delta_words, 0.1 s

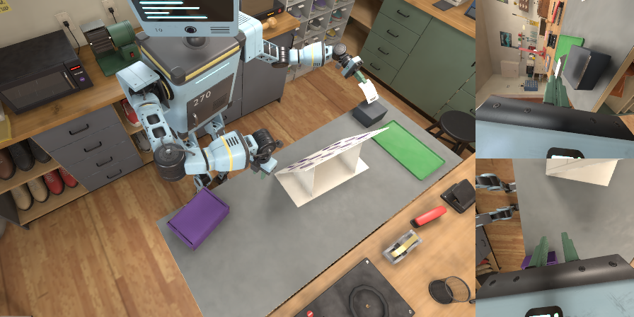R 92 942 527, 1 100 -2, 77 -2 -64, 27. L 650 948 1069, 53 25 -81, -14 97 21, 0. Base. Camera 1114, 0 84 54, 100 -1 0

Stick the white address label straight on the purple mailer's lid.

R right 0 tipaway 0 L left 5 up 16 away 6 tipaway 0 B500500500
